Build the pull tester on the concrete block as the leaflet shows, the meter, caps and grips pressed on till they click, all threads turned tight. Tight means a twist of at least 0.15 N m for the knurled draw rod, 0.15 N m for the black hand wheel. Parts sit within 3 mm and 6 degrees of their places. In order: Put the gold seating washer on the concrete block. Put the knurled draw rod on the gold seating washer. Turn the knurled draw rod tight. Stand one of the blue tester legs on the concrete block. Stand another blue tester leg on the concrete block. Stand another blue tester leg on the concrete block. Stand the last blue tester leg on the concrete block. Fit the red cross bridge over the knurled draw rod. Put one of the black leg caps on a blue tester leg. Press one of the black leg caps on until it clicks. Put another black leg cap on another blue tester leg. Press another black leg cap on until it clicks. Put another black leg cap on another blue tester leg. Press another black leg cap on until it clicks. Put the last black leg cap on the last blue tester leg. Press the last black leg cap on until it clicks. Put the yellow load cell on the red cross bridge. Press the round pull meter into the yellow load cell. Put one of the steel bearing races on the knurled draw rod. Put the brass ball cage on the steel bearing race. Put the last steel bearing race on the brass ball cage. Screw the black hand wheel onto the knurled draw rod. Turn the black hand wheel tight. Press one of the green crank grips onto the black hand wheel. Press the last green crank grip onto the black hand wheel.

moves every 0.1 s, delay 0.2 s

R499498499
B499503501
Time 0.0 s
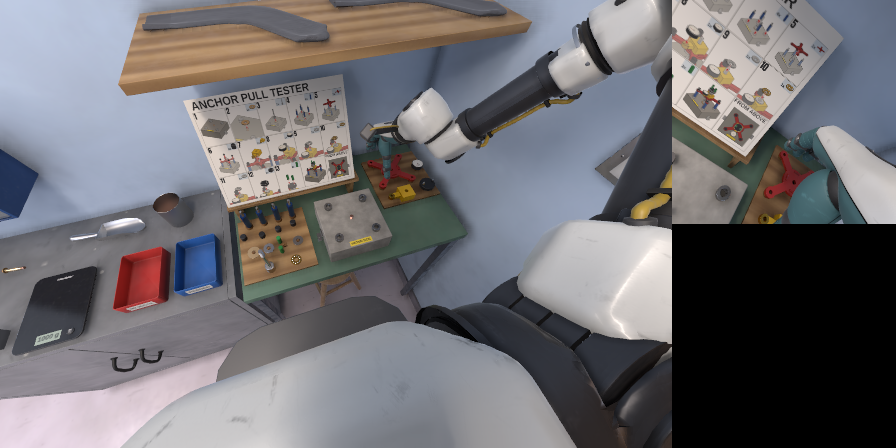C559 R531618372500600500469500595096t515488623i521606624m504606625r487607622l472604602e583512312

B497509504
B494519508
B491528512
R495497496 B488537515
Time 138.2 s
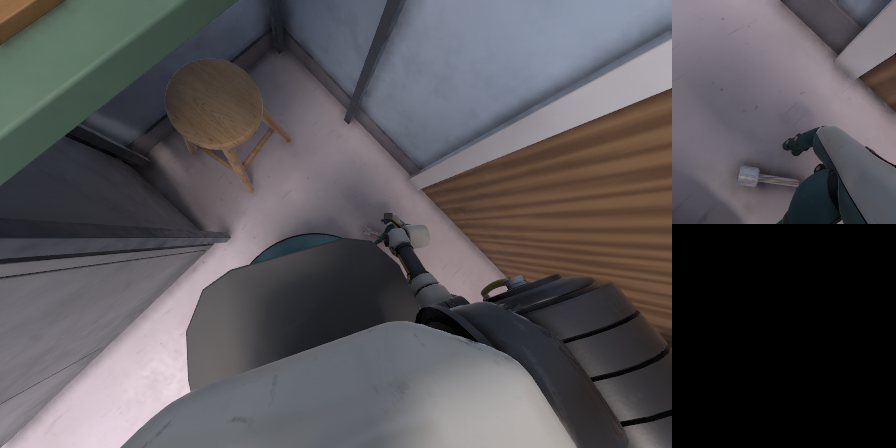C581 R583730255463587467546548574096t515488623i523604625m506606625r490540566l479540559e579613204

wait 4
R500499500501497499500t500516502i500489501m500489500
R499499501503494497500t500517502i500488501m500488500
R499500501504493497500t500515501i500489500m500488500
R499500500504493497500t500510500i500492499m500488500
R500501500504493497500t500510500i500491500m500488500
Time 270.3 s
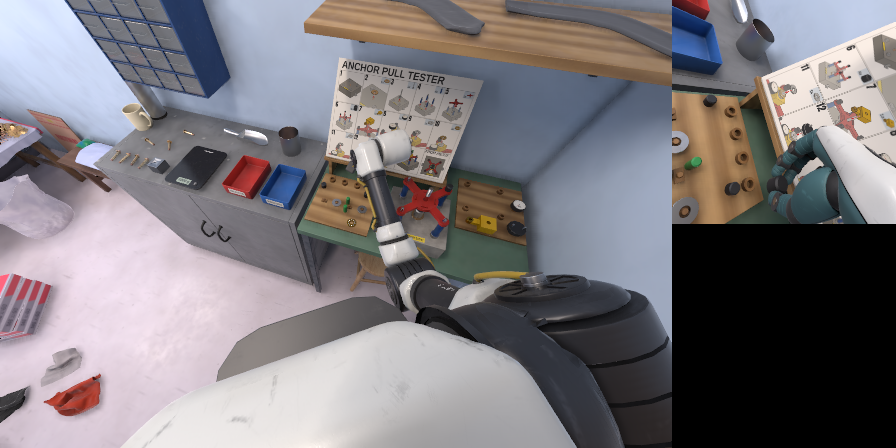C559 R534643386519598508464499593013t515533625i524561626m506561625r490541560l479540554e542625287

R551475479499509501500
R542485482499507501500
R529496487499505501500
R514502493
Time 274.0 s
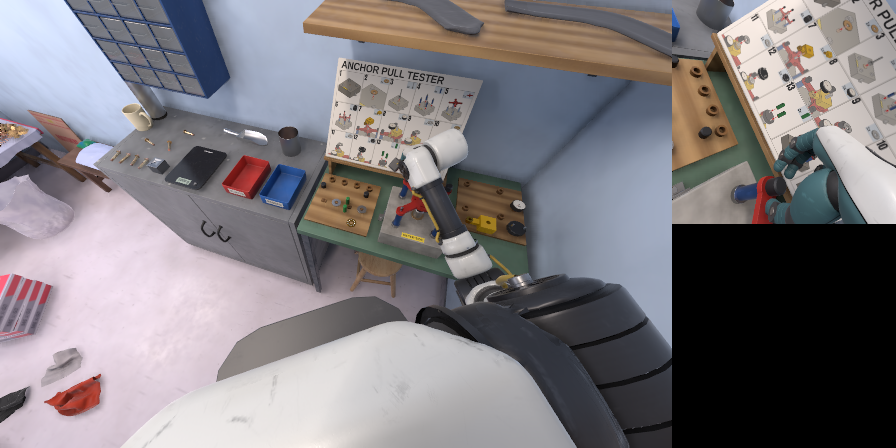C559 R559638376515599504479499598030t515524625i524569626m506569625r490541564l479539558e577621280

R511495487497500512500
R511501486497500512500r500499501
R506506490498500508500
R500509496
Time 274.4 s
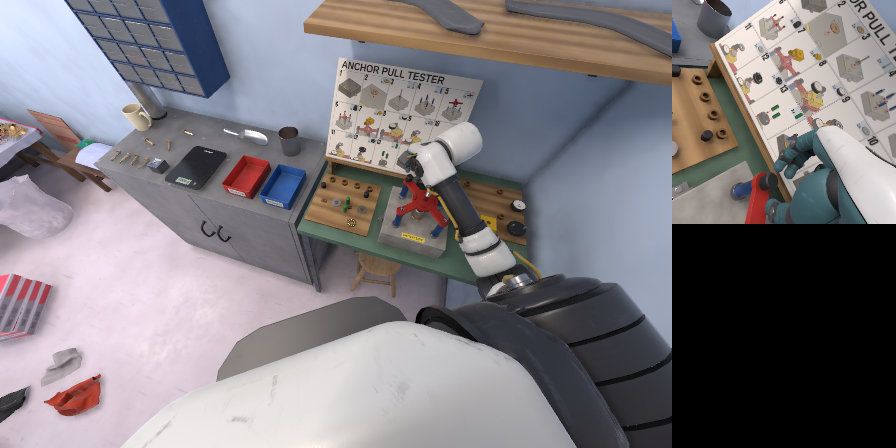C559 R561634374507600502479499598030t515524625i524569626m506569625r490541565l479539559e589614279

R498511499
R499514499i500499500
R500517499
R501518498
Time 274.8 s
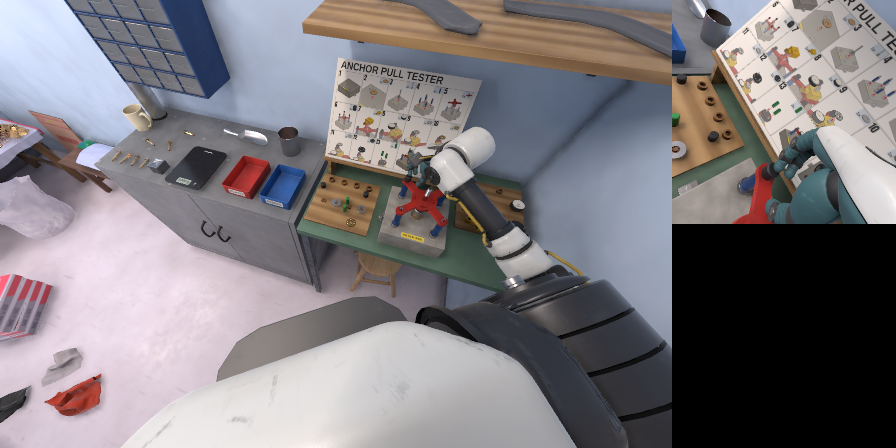C559 R562635372500600502479498598030t515524625i524569625m506569625r490540566l479539560e597609276

hold
Ri501503502
Ri501504503
hold
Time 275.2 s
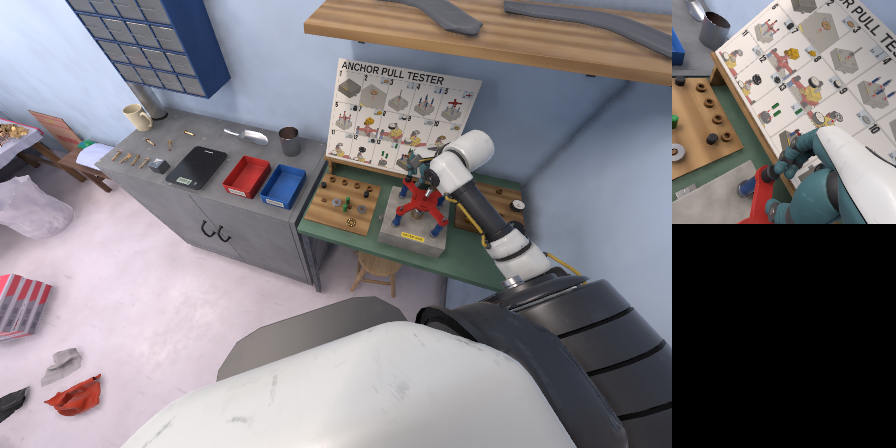C558 R562636373499600504479496598028t515524625i523566624m506569625r490540566l479539560e598609276

R501514497t500499500i501506503m500501500
R501505497i502507503
R499495498i502508502
R488491503496501499500i502507502
R473489509498502501500i501505500
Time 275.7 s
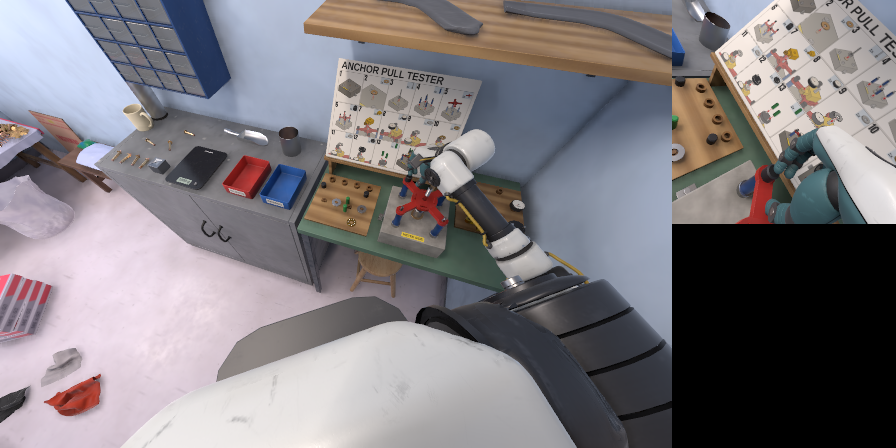C558 R562635373499600503479497598030t515524625i523568625m506570625r490540566l479539560e598608277

R458492515499503502500i499498499
R449495519499503502500i499496498
R442498523499504503500
R439501526499504504500
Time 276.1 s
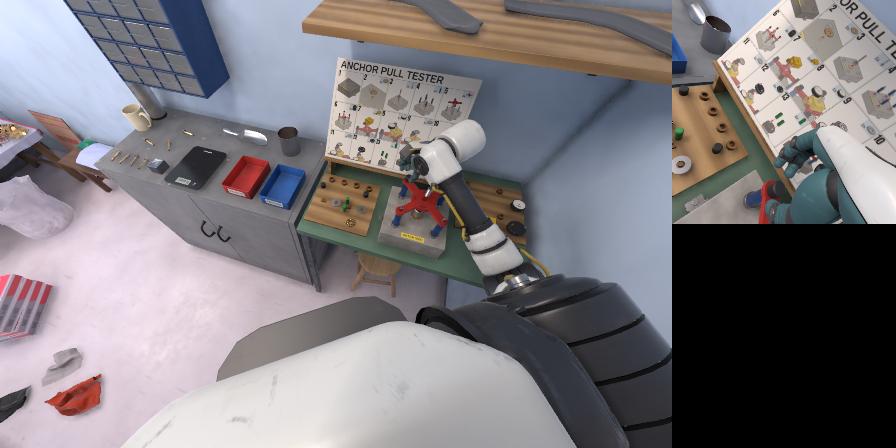C559 R554632375497600500482499598033t515524625i525574627m506570625r490540566l479539560e584616281

R437505527500505504500
R438509527500505504500
R438515526500505504500
R440520525500504504500
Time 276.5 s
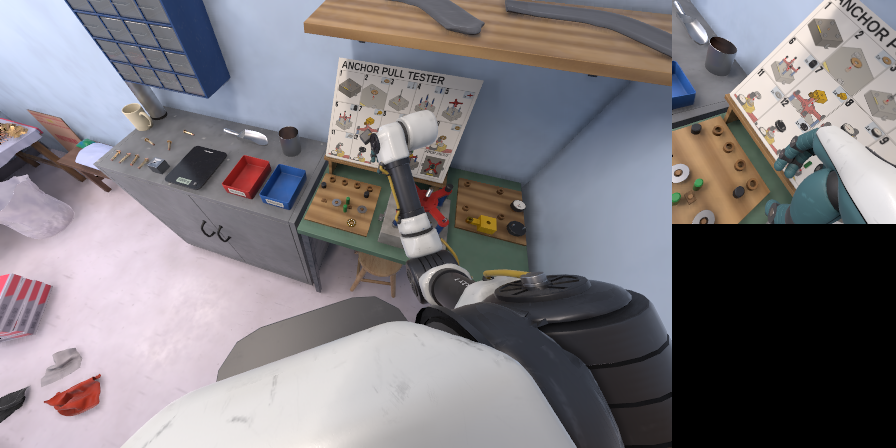C559 R532633384492600499487500599032t515524625i524570625m506570625r490540566l479539560e550623292

R443528522500504504500
R447535520501504504500
R453545516501503504500
R461552512501503503500
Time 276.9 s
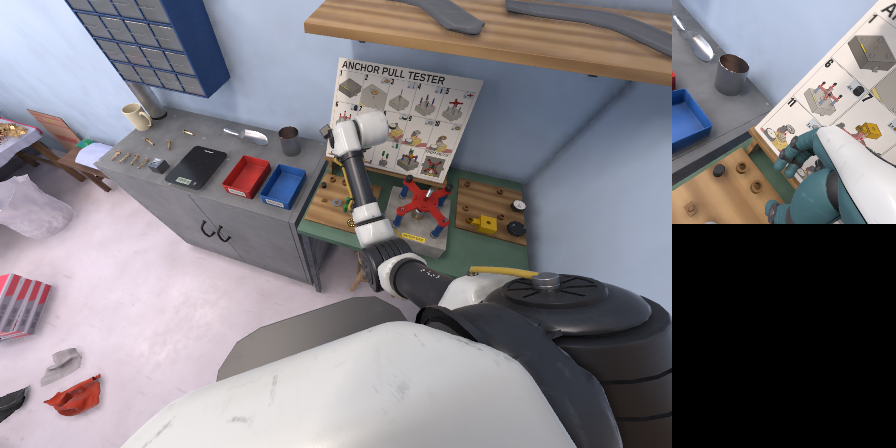C559 R508641394487599498493501600032t515524625i524570625m506570625r490540566l479539560e527618296

R475551506
R487544502
R497529500
R501513499
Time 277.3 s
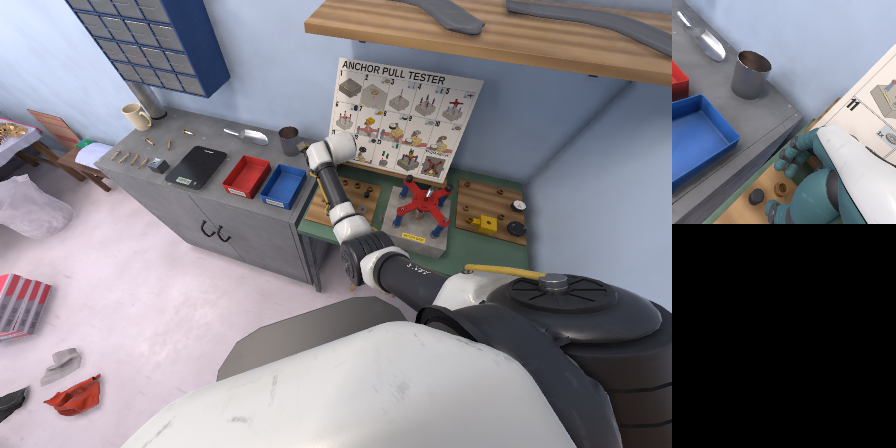C559 R492660400483599499496501600032t515524625i524570625m506570625r490540566l479539560e518614298

hold
hold
hold
hold
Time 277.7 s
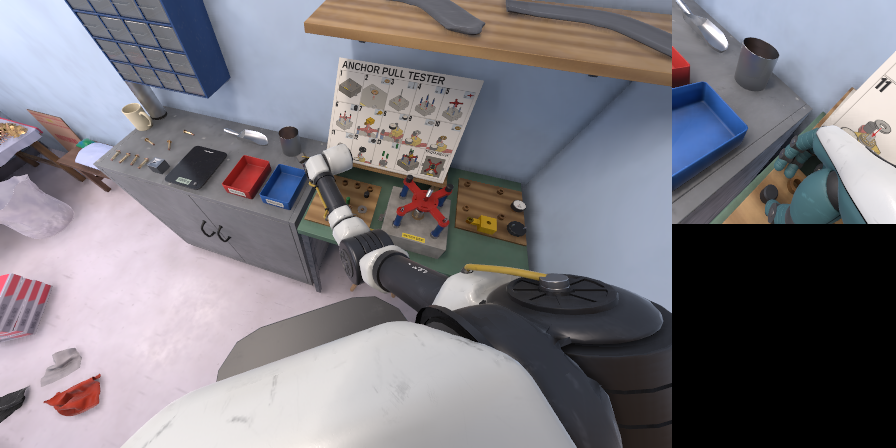C559 R491668400483599499497500600032t515524625i524570625m506570625r490540566l479539560e518614298

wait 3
R500507498
R500514497
R500517497
R500513499
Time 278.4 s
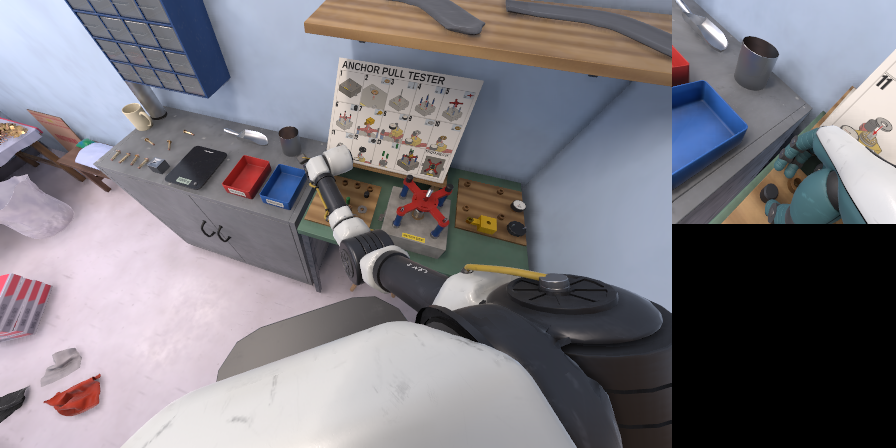C559 R491669400483599499497500600032t515524625i524570625m506570625r490540566l479539560e518614298

R500507499
hold
hold
R499498499
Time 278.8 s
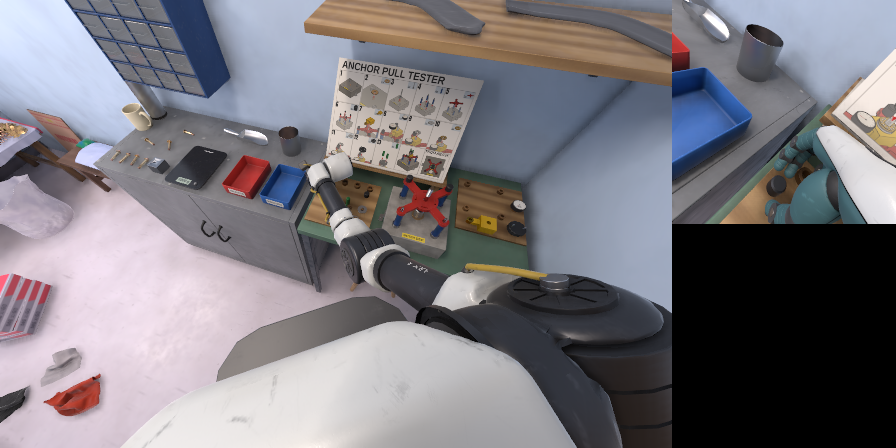C559 R492675400483599499497500600032t515524625i524570625m506570625r490540566l479539560e519613299

hold
Rt500506500i500496500m500496500
R498498499
Ri500496500m500496500
R498498499t500505500i500496500m500496500
Rt500505500i500496500m500496500
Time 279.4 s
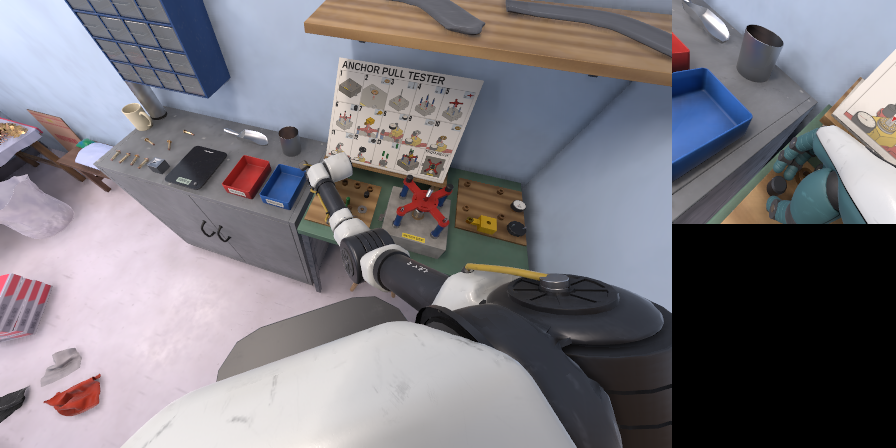C559 R491675400483599499497500600024t515528625i524567625m506567625r490540566l479539560e519613299

Rt500505500i500496500m500496500
Rt500505500i500496500m500495500
Rt500500499i499500500m500495500
R499493498t501504499i499499500m500499500
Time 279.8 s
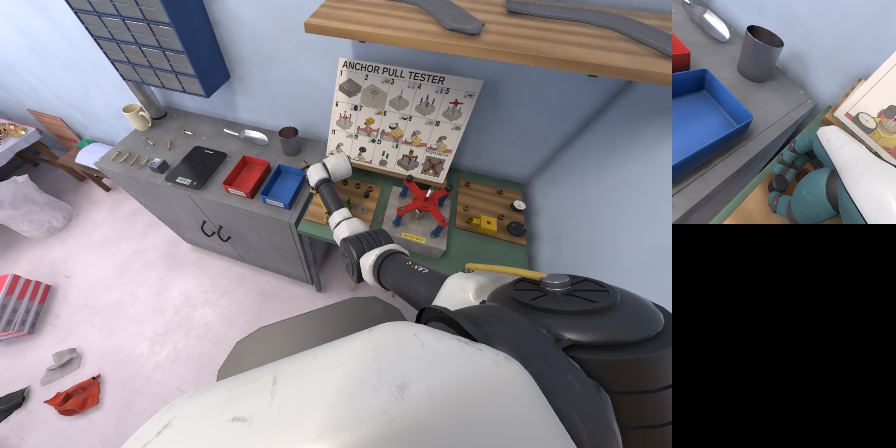C559 R491674400483599500497500600015t515533625i524563625m506563625r490540566l479539560e518613299

R500484498t501508498i499498499m500499499r500500497l501501498
R502470496500496501500t500507498m500501499l501500497
R508457492500491501500m500498499r500500497
R515452485500485501500t500504499r500500497l500500498
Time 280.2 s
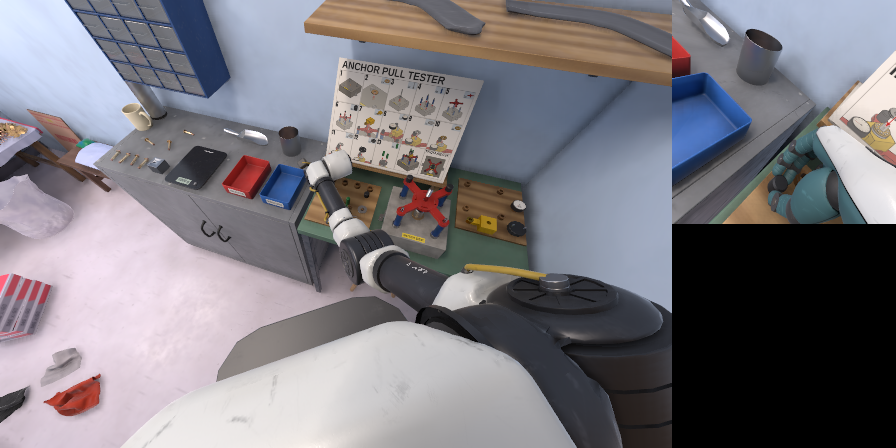C559 R491671399483599499497500600014t515534625i524563625m507562626r490540565l479539559e518614298

R521455479500479501500i500496499
R525462474500474501500t500505499r500501498l500501498
R528468472500472501500t501506498
R530473470499472501500r499501498
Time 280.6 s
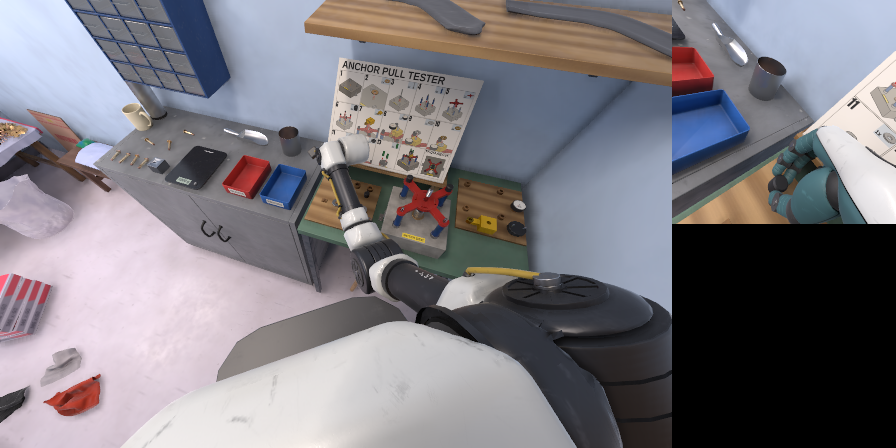C559 R497654394482598496475499597014t515534625i524563625m507562625r490540561l479539556e524618295

R532477469499472500500l500501499
R533479468499472500500t500506499m500497499
R534481468499472500500
R534483467499472500500
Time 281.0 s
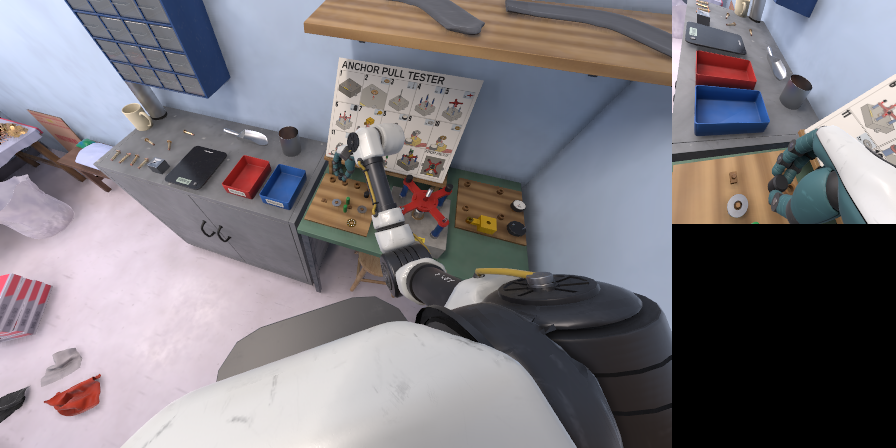C559 R509645382484598490442499581013t515534624i524563625m507562625r490541560l479540554e540621294

R536484467499472500500
R536485466500473500500
R537486467500474500500
R538487466500474500500
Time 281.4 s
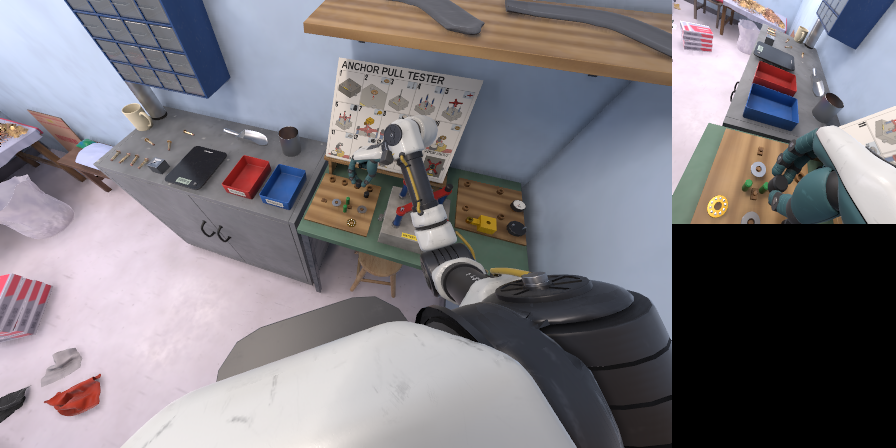C559 R522638370490598485416500554013t515534625i524563625m507562625r490541559l478541554e560620293

R539488466499474500500
R539489467500475500500
R539490469500476500500
R534493474500480500500
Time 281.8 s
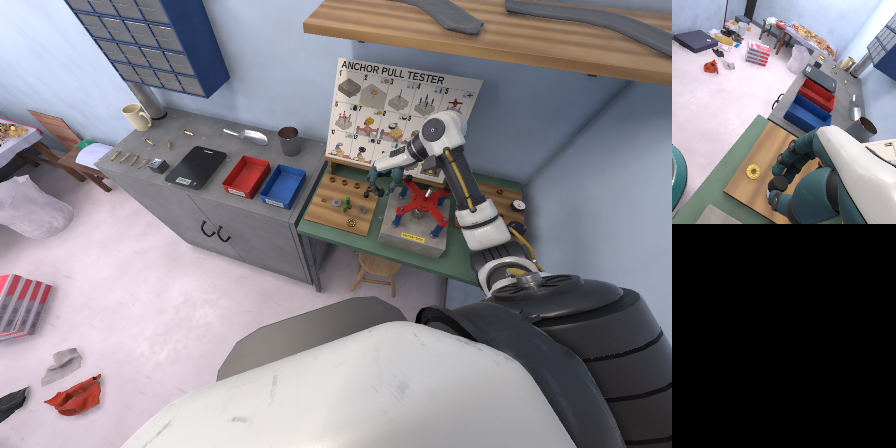C559 R537634357496598483403500522013t515534625i524563625m507562625r490541559l478541554e583612291

R524499481500486500500
R513503490500492500500
R505503496t501505499i499498500
hold
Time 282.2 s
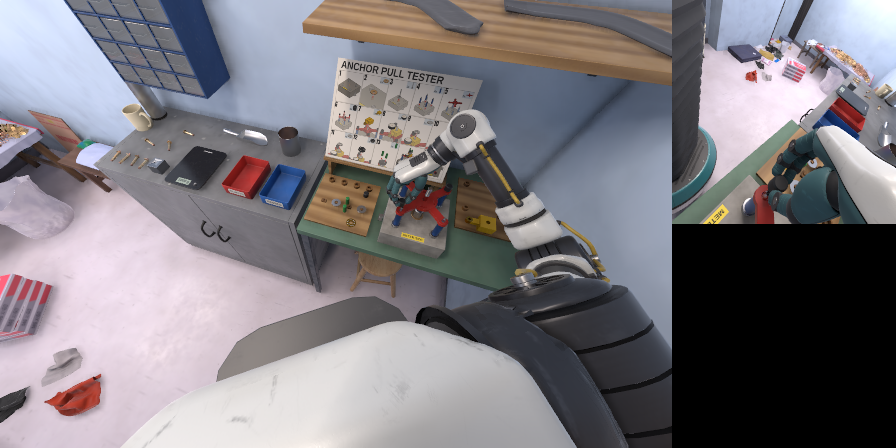C559 R549633348500599483400500498013t515534625i524563625m507562625r490541559l478541554e598601287

Rr500500501
Rl501499501
hold
hold
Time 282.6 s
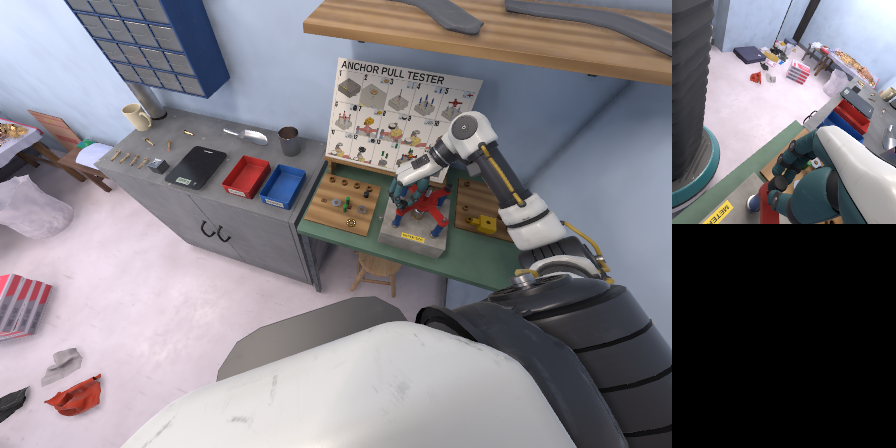C559 R550634348500599483400500496014t516534625i524563626m507562625r490541560l478541554e600600286

R499500501498500499500
R498502502497500499500
R498505502
R498506500
R499507499t499504499i500497499m500498499
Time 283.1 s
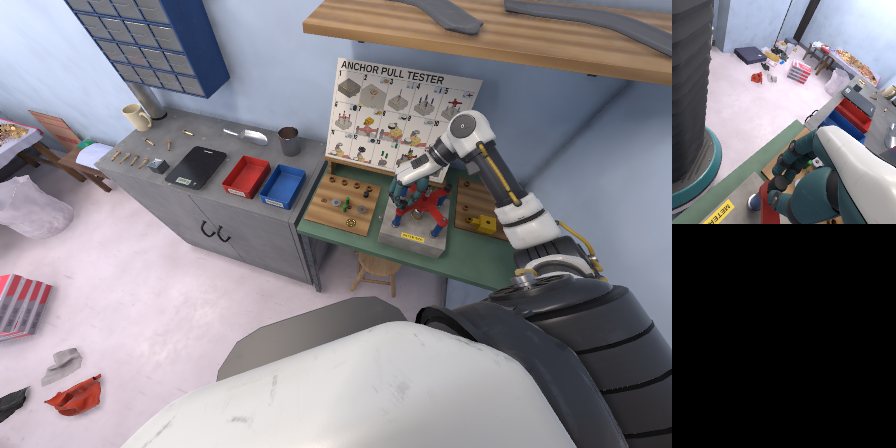C559 R550634348501598481400500497014t516534625i524563626m507562625r490541560l479540555e597602288

R499506499
R499505500
R499504500
hold
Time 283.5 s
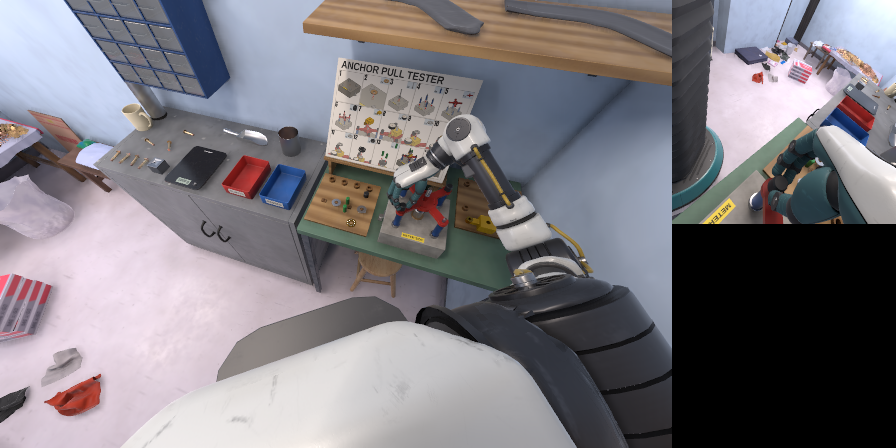C559 R550637348501598480400501497014t515534625i524563626m507562625r490541560l479540555e596604287

R499500499
hold
hold
hold
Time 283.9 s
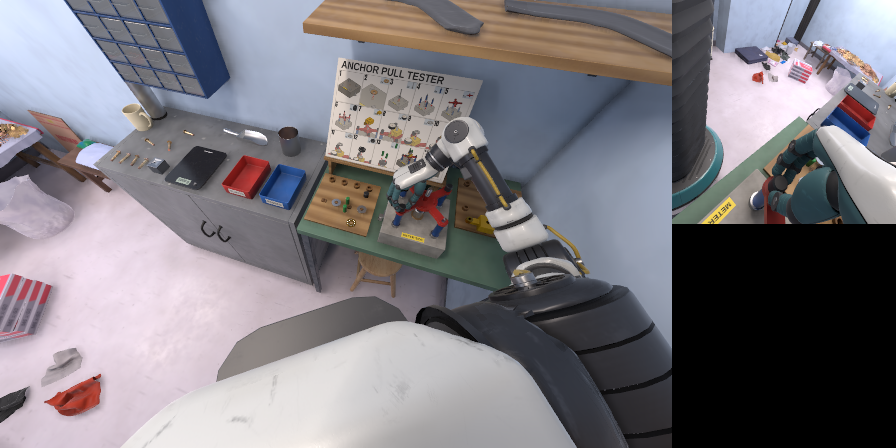C559 R550638348501598480400501497014t515534625i524562625m507561625r490541560l479540555e595605287

hold
R498500500
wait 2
Rt500506498
hold
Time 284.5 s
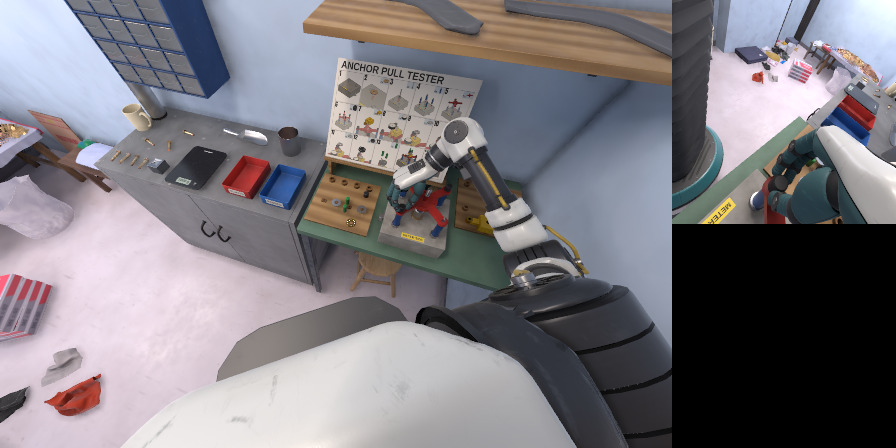C559 R550639348501598480400501497013t515533625i524562625m507561625r490541560l479540555e595605287

Rt500507498r500501499l500501499
Rt500503500i500499500m500499500
Rt500500501i500499500m500499500r500499500l500499500
Rt500498500i500502500m500502500r500499501l500499501
Rt500496500i500504500m500505500
Rt500491499i500509500m500509500r500500502l501500501
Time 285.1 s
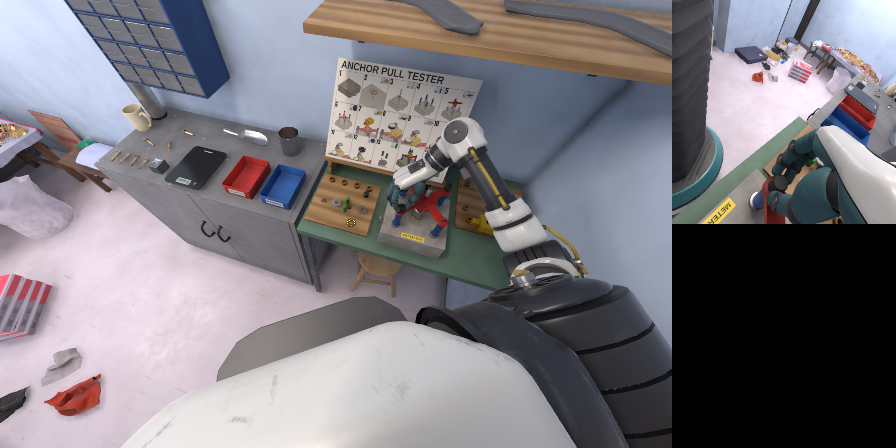C559 R550639348501598480400501497014t515533625i524563626m507561625r490541560l478541554e595605287

Ri500505500m500506500l501500502
Rt500495499r500500502l501499503
Rt500499500r500500502
R499495499r500500502l500500502
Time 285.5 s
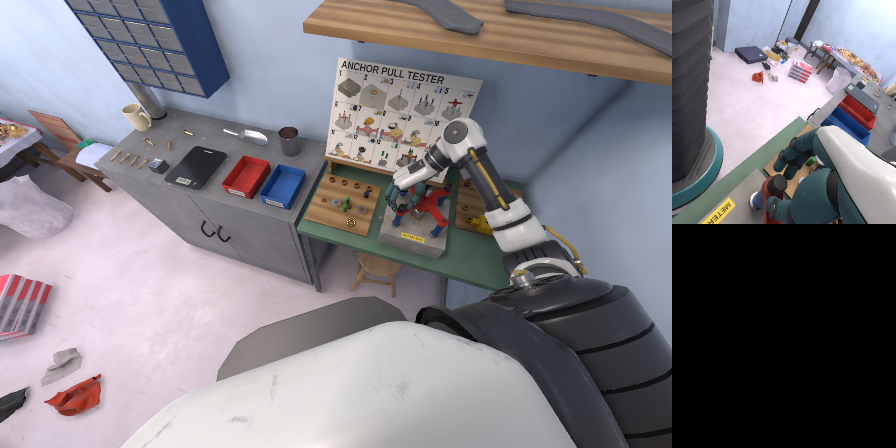C559 R550639348501598480400501497029t515525625i524570626m507569625r490540562l479540556e595605287

R499490499r500500502
R501485500501500500500r500500502l500500501
R503485500504500500500l500500501
R508488501509500500500
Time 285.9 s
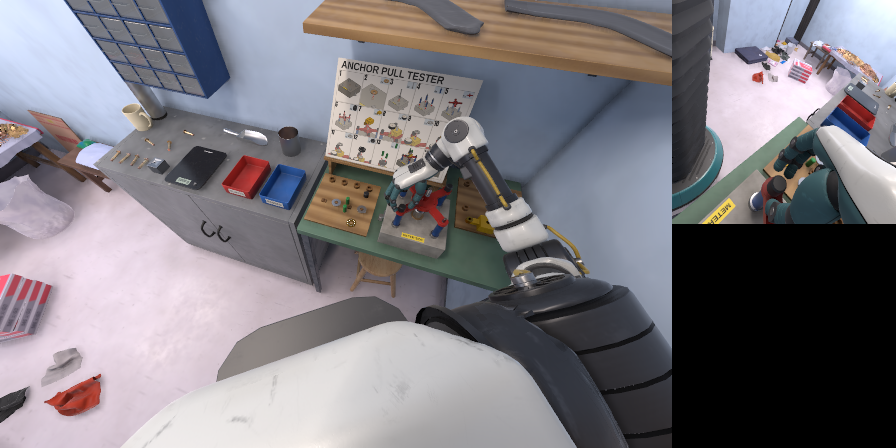C559 R550638348501598480400501497030t515524625i524569626m507569625r490540564l479539559e595604287

R513495501516500501500
R513501501516500501500
R508507500510500501500
R501509501
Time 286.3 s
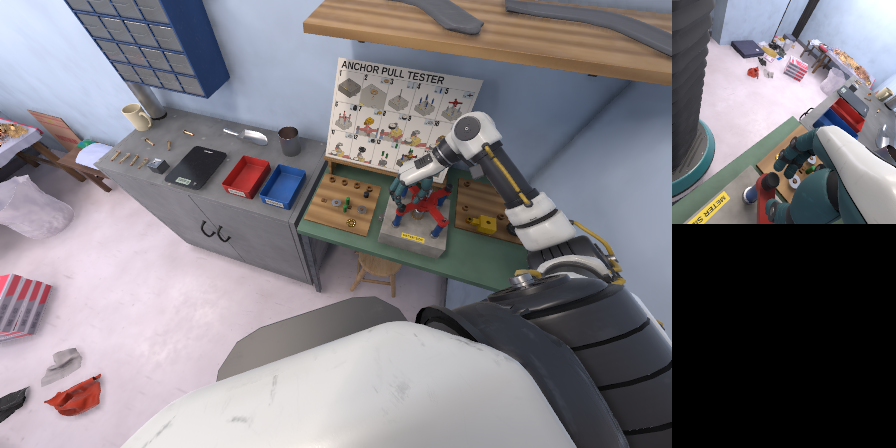C559 R553634349501600492400501497030t515524625i524569626m507569625r490540566l478539560e604596284

R499511501
R500514502
R501516502i499502501
R502516502i499504502
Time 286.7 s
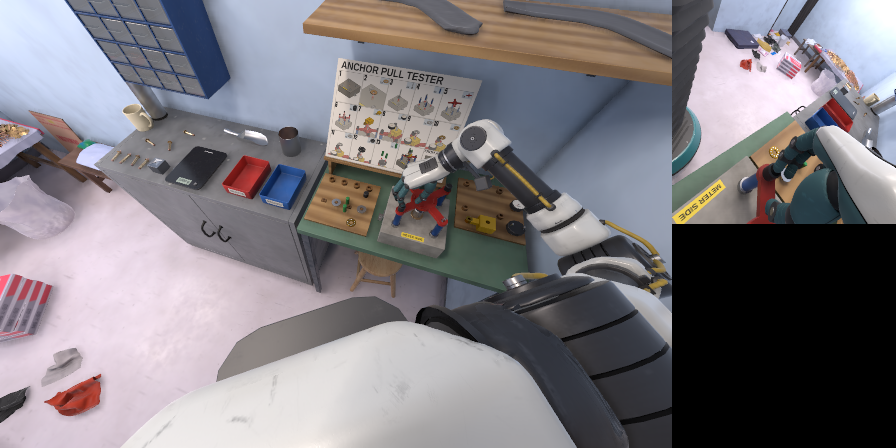C559 R554635351499600501400499497029t515524625i524567624m507569625r490540566l478539560e609591282

R503516502i499506503
Ri500508504
Ri500509504
Ri500510504
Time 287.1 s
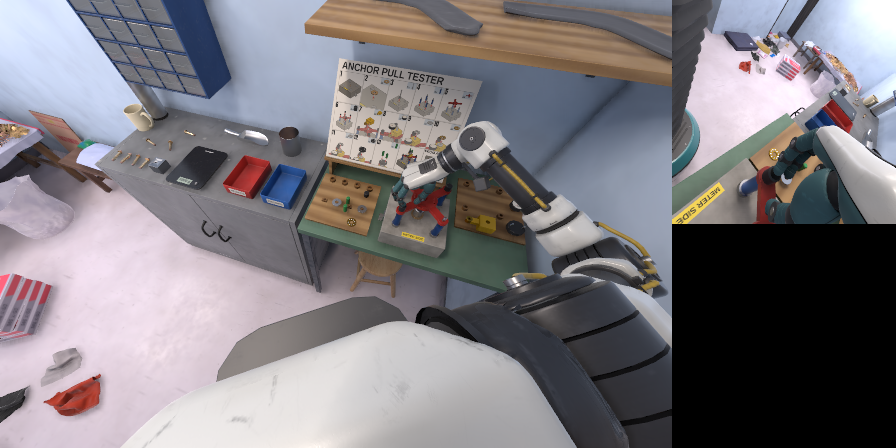C558 R554636352497600500400497496027t515524625i523564623m507569625r490540566l478539560e609593283

R503515502i500511504
R503509502i500511505
R503502502i500512505
R502497502i500511503
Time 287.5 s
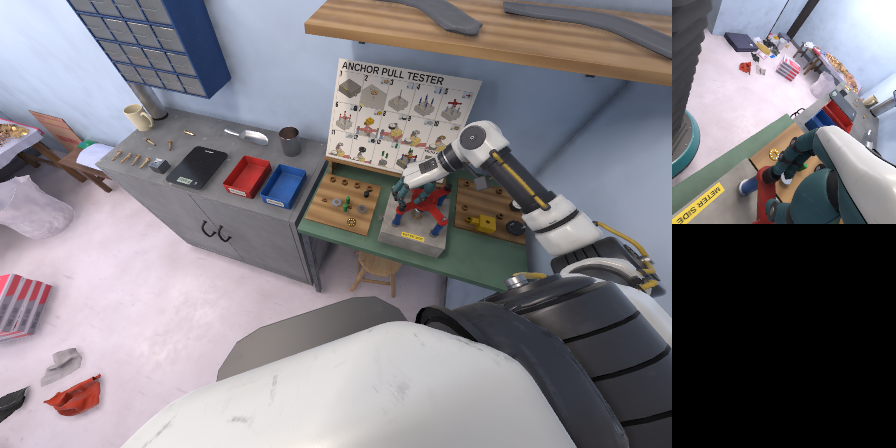C558 R554636352497600500400497496028t515524625i523565623m507569625r490540566l478539560e608593284

R499493501i499510501
R497492500i499506500
Ri500496499
Ri501492498
